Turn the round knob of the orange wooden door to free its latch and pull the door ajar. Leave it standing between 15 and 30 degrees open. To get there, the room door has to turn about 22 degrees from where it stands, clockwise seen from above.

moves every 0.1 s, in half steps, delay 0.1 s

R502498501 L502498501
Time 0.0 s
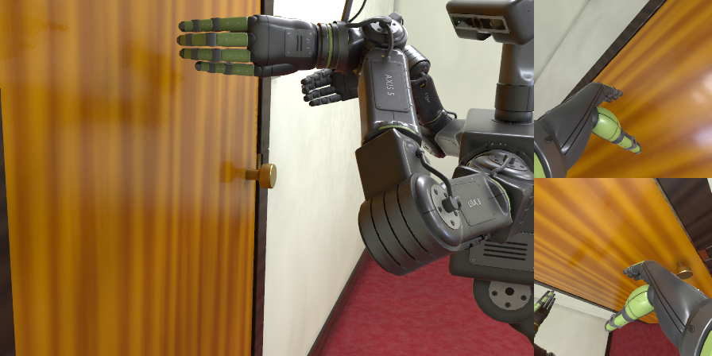C515 R535544600463513408409513539096t515488623i521606624m504606625r487607622l472604602e608584684 L484519495412507548548508587096t515512623i521394624m504394625r487393622l472396602e543564435

E491502
E468509
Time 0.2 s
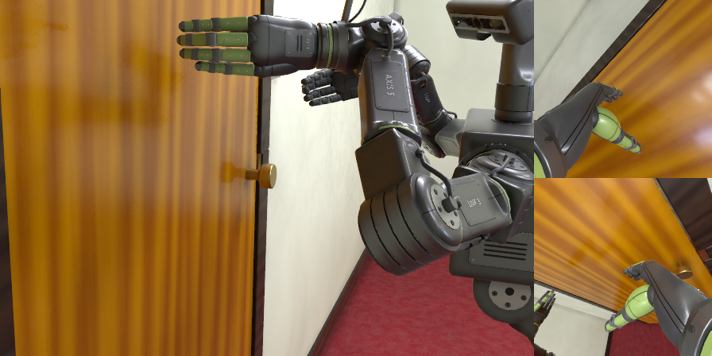C515 R535544600463513408409513539096t515488623i521606624m504606625r487607622l472604602e608584684 L484519495412507548548508587096t515512623i521394624m504394625r487393622l472396602e543564435

R500500500 E435518
E403527
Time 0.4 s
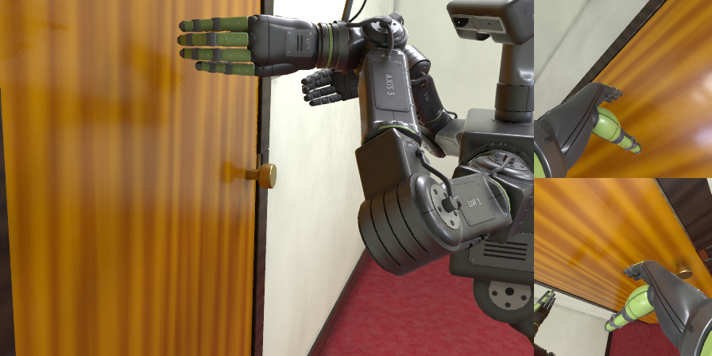C515 R535544600463513408409513539096t515488623i521606624m504606625r487607622l472604602e608584684 L484519495412507548548508587096t515512623i521394624m504394625r487393622l472396602e543564435

E378533
E366536
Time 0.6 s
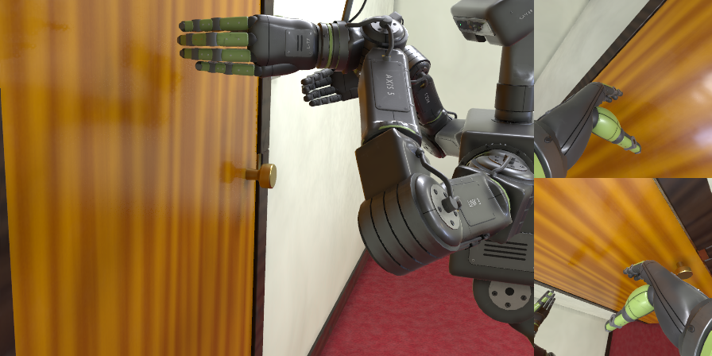C515 R535544600463513408409513539096t515488623i521606624m504606625r487607622l472604602e608584684 L484519495412507548548508587096t515512623i521394624m504394625r487393622l472396602e543564435

E368535
E385531
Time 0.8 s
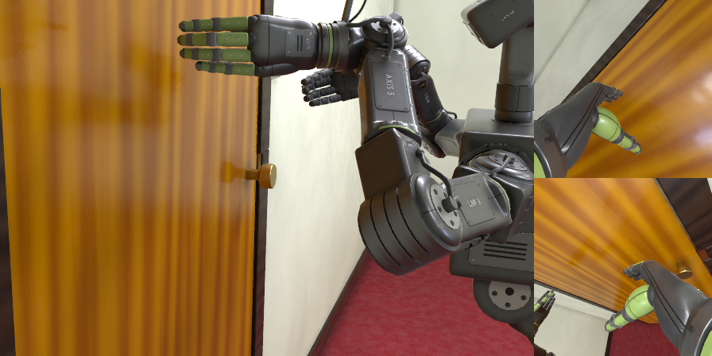C515 R535544600463513408409513539096t515488623i521606624m504606625r487607622l472604602e608584684 L484519495412507548548508587096t515512623i521394624m504394625r487393622l472396602e543564435

E414524
E449514
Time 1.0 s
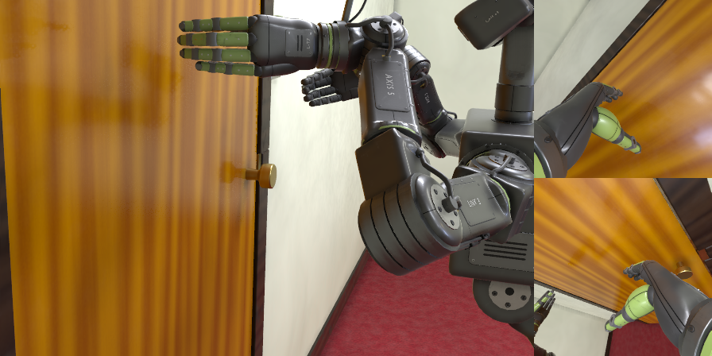C515 R535544600463513408409513539096t515488623i521606624m504606625r487607622l472604602e608584684 L484519495412507548548508587096t515512623i521394624m504394625r487393622l472396602e543564435

hold
hold
